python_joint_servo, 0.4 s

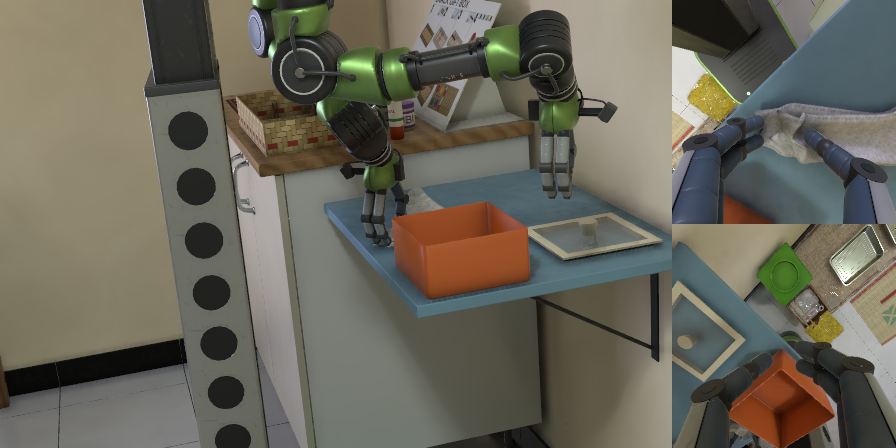R joints 22 -6 104 39 -90 102, 437 -289 166, 0 0 -100, -52 -85 0, 24, tips 0 -21 145, 12 20 146, -12 20 146. L joints -72 -15 86 -36 -97 -55, 213 40 22, 3 4 -100, 65 76 5, 43, tips 0 30 145, 12 -30 147, -12 -29 147. Torso joints 814. Base. Camera -41 -1773 611, 8 95 -30, 99 -12 -10
right.servo_j([0.383, -0.102, 1.811, 0.686, -1.570, 1.785])
right.gripper.move(0.024)
right.move_thumb(0.000, -0.021, 0.145)
right.move_index(0.012, 0.020, 0.146)
right.move_middle(-0.012, 0.020, 0.146)
left.servo_j([-1.258, -0.255, 1.510, -0.623, -1.684, -0.952])
left.gripper.move(0.043)
left.move_thumb(0.000, 0.030, 0.145)
left.move_index(0.012, -0.030, 0.147)
left.move_middle(-0.012, -0.029, 0.147)
torso.move(0.814)
base.move(0.000, 0.000, 0.000)

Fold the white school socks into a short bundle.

right.move_index(0.012, 0.021, 0.146)
left.servo_j([-1.246, -0.255, 1.495, -0.626, -1.665, -0.952])
left.gripper.move(0.028)
left.move_thumb(0.000, 0.023, 0.145)
left.move_index(0.012, -0.022, 0.147)
left.move_middle(-0.012, -0.020, 0.147)
